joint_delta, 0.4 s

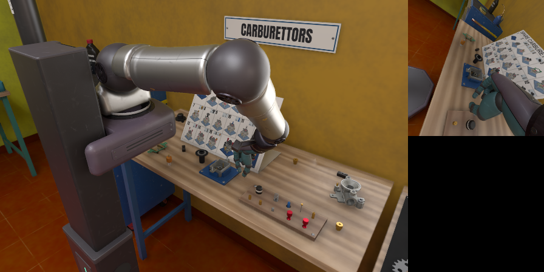R joints 92 81 50 105 -39 40 -95, 339 -184 97, 0 1 -100, 38 93 1, 3, tips 15 32 123, 16 57 124, 6 44 74, -10 40 65, -21 39 59. Torso joints 913. Base. Camera -316 -592 657, 66 58 -48, 65 -76 -2

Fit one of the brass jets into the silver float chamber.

R550528481455507495470503t500499501i499505501m500500501r500500501l500500501
